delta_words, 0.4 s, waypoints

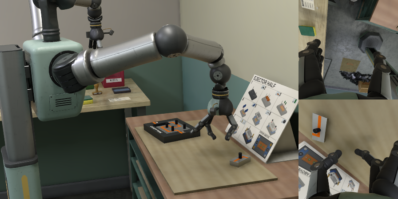R 235 528 1527, -1 100 0, -92 -1 38, 32, tips 0 -26 144, 23 103 129, 0 24 146, -23 98 133. L -283 307 2252, 0 100 0, 38 0 -92, 126, tips 0 76 145, 23 -74 147, 0 -74 147, -23 -74 147. Base. Camera 616, -1 24 97, 100 6 0

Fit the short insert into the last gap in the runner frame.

R right 48 down 5 near 70 tipaway 0 open 1t500500500i500501500m500500500r500504496 L right 0 tipaway 0 B500500500
